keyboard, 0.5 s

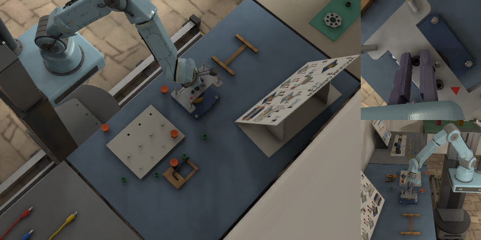R 108 1475 745, 52 84 16, 28 1 -96, 12. Base. Camera 2387, 2 93 37, 100 -2 0

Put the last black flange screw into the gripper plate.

> f6 x12
